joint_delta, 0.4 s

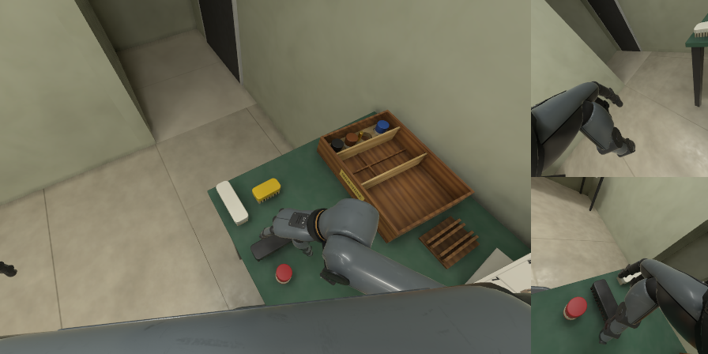R joints -15 48 -46 142 19 -58 0, 300 -75 144, 0 -1 -100, 53 85 -1, 70, tips 17 -13 122, 29 105 124, 6 43 75, -13 40 67. L joints -52 20 40 137 59 -64 -20, 232 508 208, 0 1 -100, -100 -8 0, 46, tips 16 -4 123, 27 -88 125, 6 -44 75, -13 -40 66. Torso joints 804. Base. Head -6 58. Camera 118 -7 744, 52 -5 -85, -10 -100 0

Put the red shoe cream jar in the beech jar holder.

R454498474491445535497476t500518501i499484502m500500500r500500500 L500500500500500500500499t500500500i500500500m500500500r500500499 B500500500 E501500
